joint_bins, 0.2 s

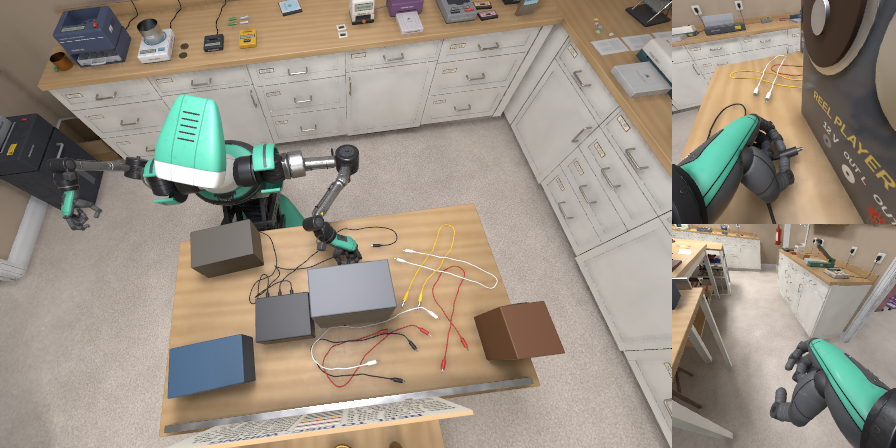R joints 145 140 -64 131 107 -99 38, 253 -459 140, 29 39 -87, 82 -57 1, 17, tips 17 25 106, 17 69 107, 6 44 74, -10 40 66, -22 39 60. L joints 129 97 -100 129 48 -97 129, 496 471 28, 51 1 -86, 4 -100 1, 0, tips 17 -35 105, 19 -57 107, 7 -43 69, -10 -40 61, -21 -39 55. Torso joints 104. Base. Camera 835 443 1110, -43 0 -90, 11 99 -5

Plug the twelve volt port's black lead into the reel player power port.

128 128 128 128 128 128 128 45 128 128 128 128 128 128 128 128 128 128 128 128 128 128 128 127 124 128 124 128 129 126 1 128 128 128 128 128 128 128 128 126 128 128 127 128 128 127 128 128 128 128
